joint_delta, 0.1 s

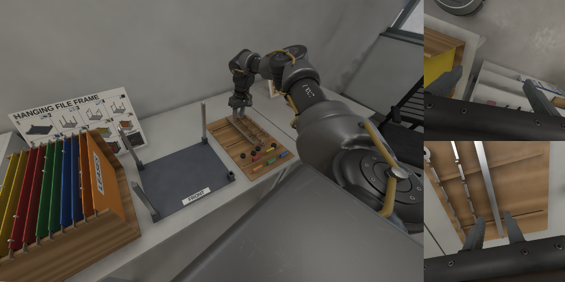R joints 95 47 -121 48 -71 21 102, 573 -586 95, 0 0 -100, 13 99 0, 34. L joints -25 127 27 120 -69 27 142, 409 442 302, 0 0 -100, 0 100 0, 110. Torso joints 704. Base. Head -38 47. Camera 113 -49 642, 54 -42 -73, -62 -79 0

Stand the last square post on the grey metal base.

R491497501495508501499500 L499500500499500500499500
